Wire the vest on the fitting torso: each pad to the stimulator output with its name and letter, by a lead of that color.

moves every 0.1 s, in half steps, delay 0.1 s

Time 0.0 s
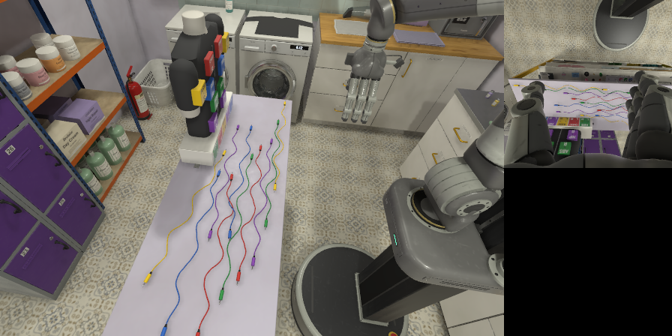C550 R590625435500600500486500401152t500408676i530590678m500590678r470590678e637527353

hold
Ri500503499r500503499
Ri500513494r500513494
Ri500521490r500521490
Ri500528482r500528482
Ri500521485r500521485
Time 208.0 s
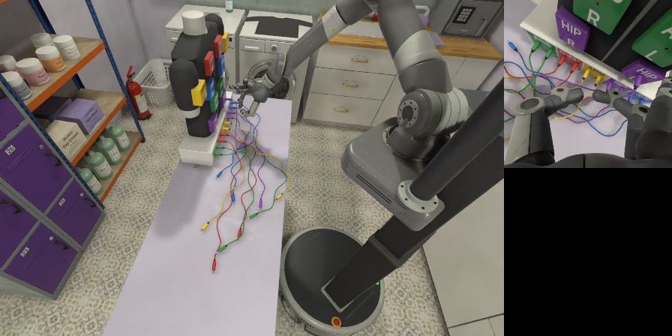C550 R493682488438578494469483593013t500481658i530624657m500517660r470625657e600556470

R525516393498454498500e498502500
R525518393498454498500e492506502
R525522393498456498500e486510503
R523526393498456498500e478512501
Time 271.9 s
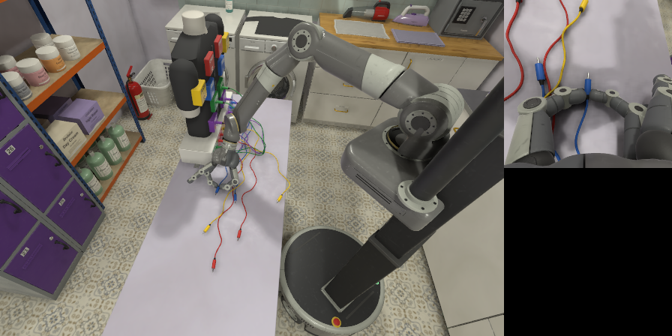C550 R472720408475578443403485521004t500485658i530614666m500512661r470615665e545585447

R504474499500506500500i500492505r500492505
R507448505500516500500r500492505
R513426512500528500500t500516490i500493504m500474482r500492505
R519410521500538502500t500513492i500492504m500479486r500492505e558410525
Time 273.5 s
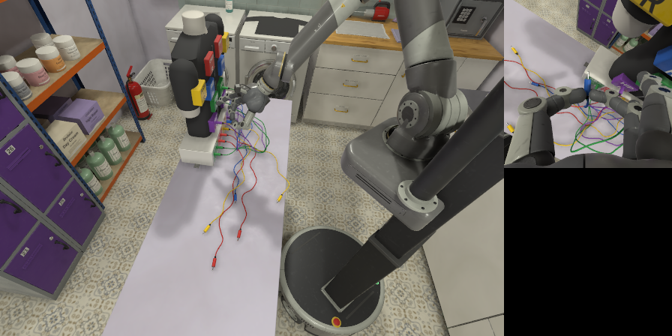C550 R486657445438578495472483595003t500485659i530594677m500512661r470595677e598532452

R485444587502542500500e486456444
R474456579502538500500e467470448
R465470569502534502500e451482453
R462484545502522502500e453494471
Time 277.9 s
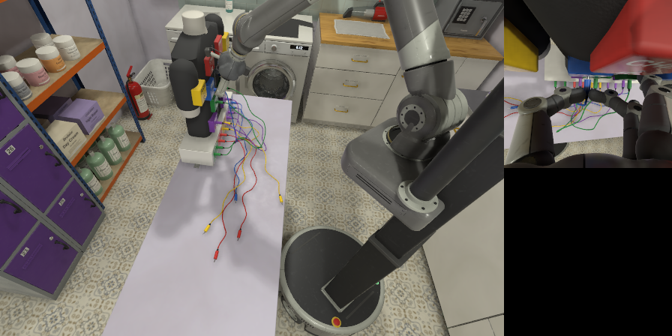C550 R473643472460589522515483597003t500484659i530594677m500511661r470595677e583530444

R498498500
hold
hold
Rt500511492m500485492
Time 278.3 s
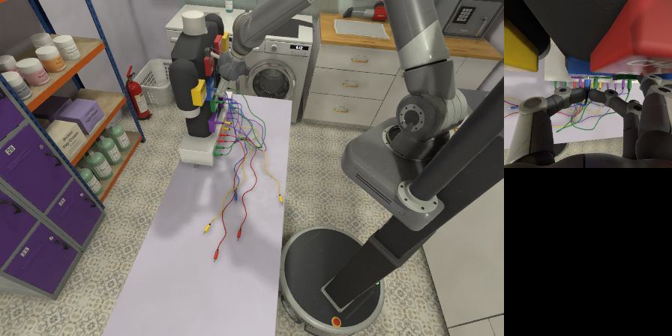C550 R473643472460589522515483597003t500484659i530594677m500511661r470595677e584530444

Rt500501500m500499500
Rt500498500m500501500
Rt500497500m500503500
Rt500495500m500505500
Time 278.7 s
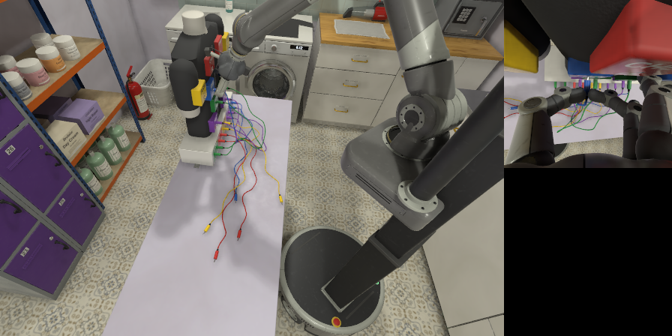C550 R472643472459589522515483597003t500484659i530594677m500511661r470595677e583530444

Ri500513493m500507500r500512493
Rt500498499i500519490m500505499r500517491
Rt500500499i500523486r500519489
Ri500516489m500501500r500517488
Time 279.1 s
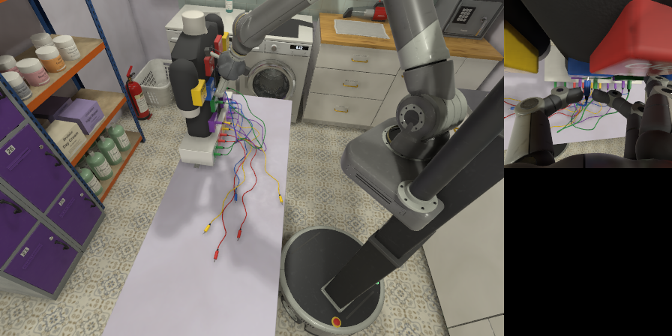C550 R472643472459589522515483597014t500480659i530608670m500517660r470607670e583530444

Ri500511491r500511491
R502504502502498508500i500509492r500510492
R507510503504496518500i500509492r500507494
R509512502503496522500i500505496
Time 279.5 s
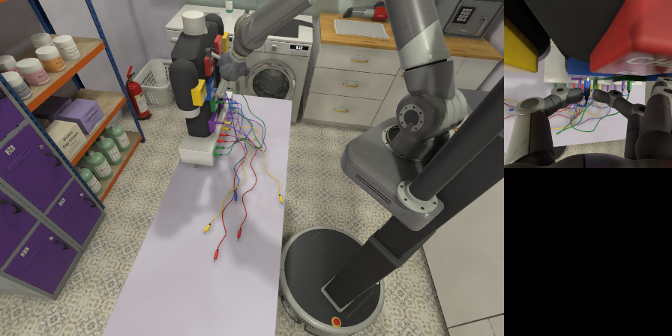C550 R472644472456587522515483597014t500480658i530620661m500518660r470622659e584529443

R508510500502496518500i500505496
R506510499501496514500
R504512499502496512500e467476448
R504508499502496512500e454472428
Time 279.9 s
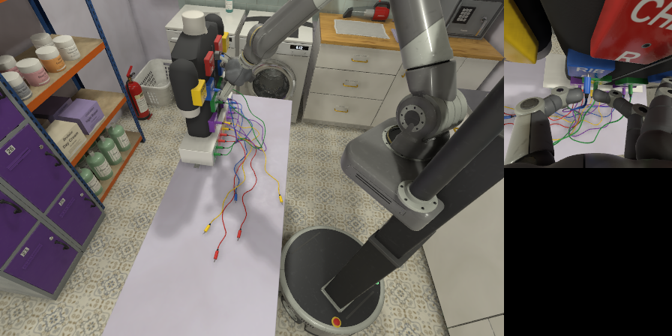C550 R474646472444580522514483598014t500480658i530623658m500518660r470624657e584526439

R502496498502498508500i500502498e471482447
Re492492479
hold
hold
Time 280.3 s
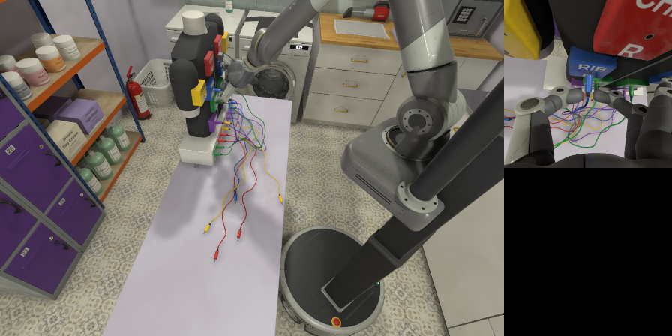C550 R474646472441577522513483598014t500480658i530623659m500518660r470624657e578522429

Rt500504500i500502498m500496500
Rt500505500m500494500
hold
Rt500504500m500494500
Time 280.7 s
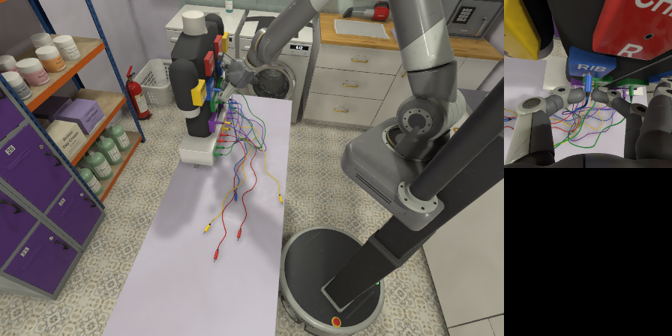C550 R474647472441577522513483598007t500483658i530622659m500514661r470624657e578522429

Rt500499499m500494499
Rt500502498i500501499m500495497r500498502
Ri500500499r500496504
R498498500t500504498i500499500m500495497r500495504
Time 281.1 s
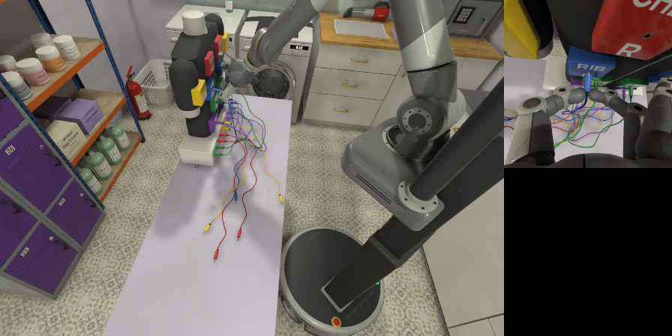C550 R474646472441577522513483598004t500484658i530622660m500511661r470624658e578522429

R496496501t500504498m500494497r500495504
R490496500t500505498i500501499m500493496r500496503
R482498500r500496503
R475500499m500492496r500496503
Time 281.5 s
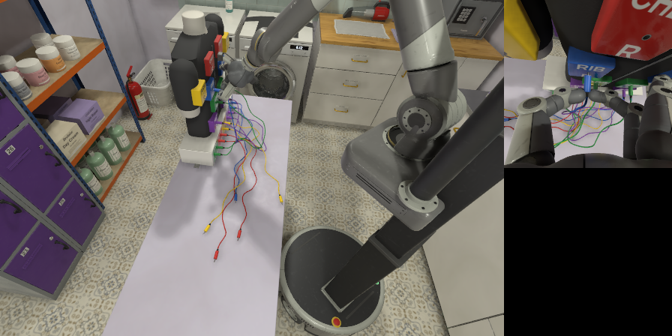C550 R474646472441578522513483598003t500484658i530616664m500511660r470618662e579523431

R471498500t500506497i500503498m500491495
R471498498m500490495r500497502
R467498499
Rt500507497i500500499m500488494r500497502
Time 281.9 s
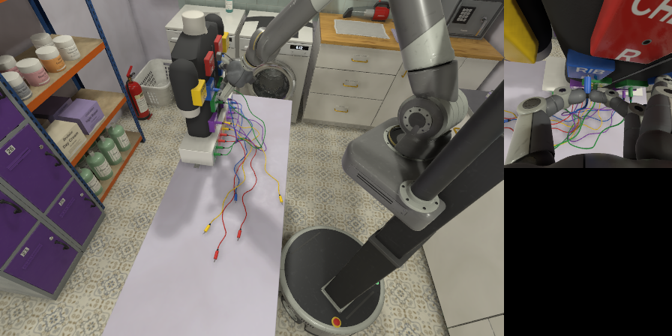C550 R472646473441578522513483598004t500484657i530618663m500511660r470614665e579524433

R479502498
R491500498t500508497i500498502m500487494r500498502
R506500499i500494504m500486494r500498502
R508500498t500509496i500493505m500485492r500498502
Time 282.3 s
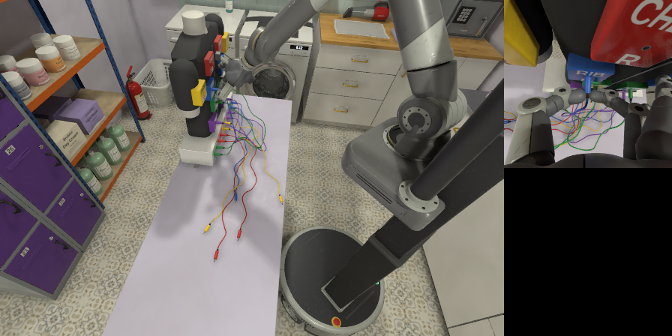C550 R472646472441577522513483598004t500484657i530617663m500512660r470612666e579524433

Rt500509495i500496503m500484491r500497502
Rt500510495i500496502
hold
R502500502t500510494i500497502m500483490r500499500
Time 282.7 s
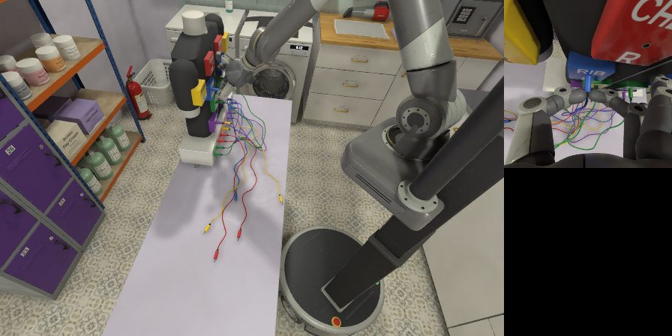C550 R472646472441577522513483598003t500485658i530610668m500511660r470609669e579523432

R502500502t500507495i500503498m500487492r500503498
R502500500t500501498i500510493m500497497r500510493
Rt500496500i500514490m500505499r500514490
Ri500512491m500506500r500513490
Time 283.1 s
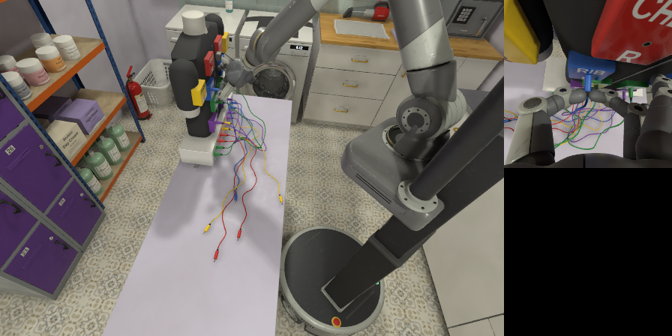C550 R473646472441578522513483598003t500485658i530612667m500511660r470612667e579523432

Rt500495501i500508494m500507501
Rt500497501m500504501
Rt500499500i500502498m500501500
R500498500
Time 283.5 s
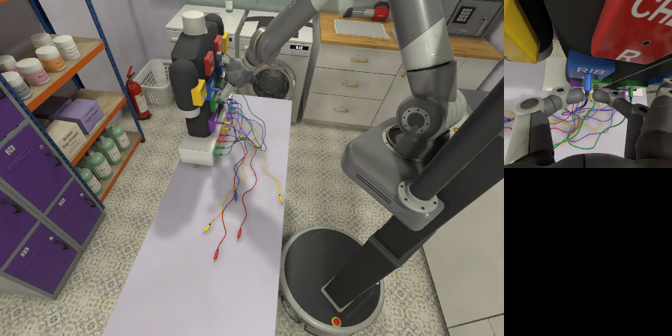C550 R473646472441578522513483598013t500481658i530624658m500517660r470624657e579523432

R512492498498498502500
R527484494497494507500
R551474487496484511500
R571470477497474513500
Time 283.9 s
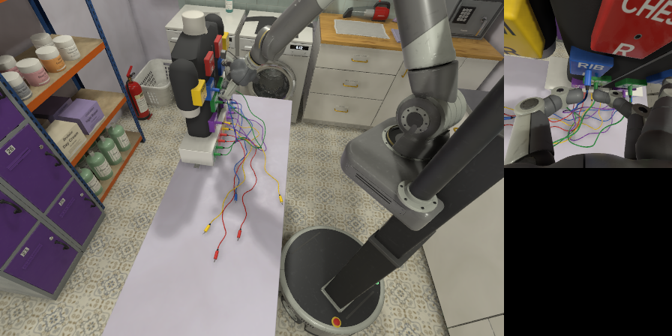C550 R477643471437576519510484598013t500481658i530625657m500517660r470625657e582521431

R591474467495466517500
R601480456494462522500
R601490446495460524500
R598502441495458524500
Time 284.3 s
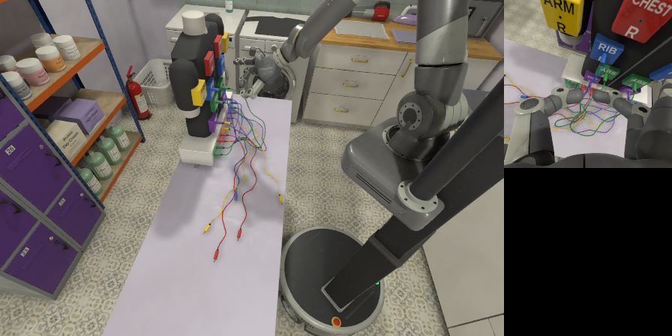C550 R494638465427568503491486599013t500481658i530625657m500517660r470625657e598515429

R591518434497460525500
R583530428499460525500
R570544422502460520500e541542571
R555558421506460517500
